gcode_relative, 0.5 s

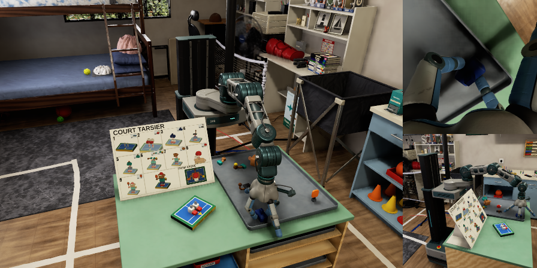R 727 -15 25, 0 0 -100, 1 -100 0, 33, tips 0 -25 158, 124 0 138, 0 27 158, -124 0 138. Base. Camera 1481 -499 839, -84 27 -47, 31 95 0

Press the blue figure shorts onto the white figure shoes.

G91 G1 X-4.8 Y-10.9 Z34.8 A-0.3 B-4.9 C4.5 S11.7
M100 (thumb) 0.0 15.1 -8.0
M100 (index) -4.6 0.0 3.6
M100 (middle) 0.0 -22.5 -12.2
M100 (ring) 4.7 0.0 3.5
